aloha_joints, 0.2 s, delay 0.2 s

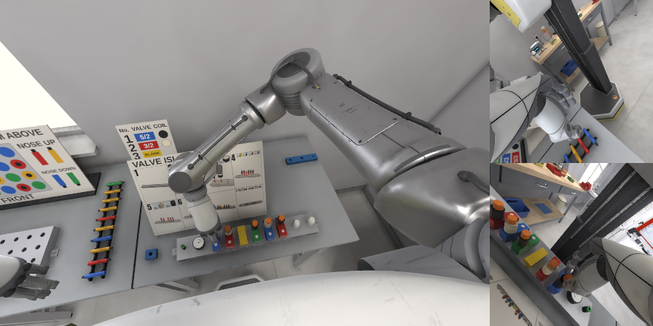R joints 84 14 -104 105 118 -62 -104, 339 50 108, -3 4 -100, -97 -24 2, 10, tips 16 36 135, 26 62 135, 6 63 135, -11 47 61. L joints 57 111 -97 129 130 -52 -112, 256 464 202, 0 0 -100, 36 93 0, 45, tips 14 -20 134, 26 -81 136, 6 -81 135, -11 -44 71. Torso joints 914. Base. Head -11 54. Camera 126 -10 753, 57 -11 -81, -19 -98 0
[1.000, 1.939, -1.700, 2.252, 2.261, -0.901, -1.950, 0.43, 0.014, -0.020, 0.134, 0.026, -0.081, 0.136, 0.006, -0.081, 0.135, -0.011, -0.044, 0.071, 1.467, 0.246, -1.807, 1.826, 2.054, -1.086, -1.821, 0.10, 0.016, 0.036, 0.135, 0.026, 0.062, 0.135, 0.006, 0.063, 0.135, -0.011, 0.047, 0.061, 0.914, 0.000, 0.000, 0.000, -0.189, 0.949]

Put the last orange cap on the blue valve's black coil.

[1.000, 1.939, -1.700, 2.252, 2.262, -0.901, -1.950, 0.43, 0.013, -0.020, 0.134, 0.026, -0.082, 0.136, 0.006, -0.082, 0.135, -0.011, -0.044, 0.071, 1.463, 0.243, -1.809, 1.822, 2.051, -1.084, -1.821, 0.00, 0.014, 0.047, 0.132, 0.025, 0.058, 0.133, 0.006, 0.056, 0.132, -0.011, 0.047, 0.061, 0.914, 0.000, 0.000, 0.000, -0.188, 0.948]
